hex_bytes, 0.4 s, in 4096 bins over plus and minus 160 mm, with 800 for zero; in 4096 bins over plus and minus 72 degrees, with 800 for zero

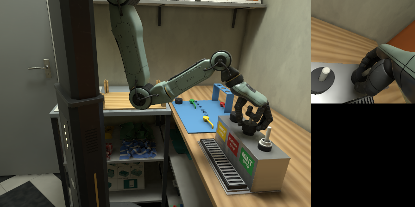R 363 358 720, 3 100 -3, 88 -4 -48, 44, tips 19 24 148, 31 87 150, 8 88 150, -13 52 68. Base. Camera 533, 1 37 93, 100 -3 0

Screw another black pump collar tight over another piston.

84786380F7FD80C8009A97E770A82E81488781080487C81D800800800800800800
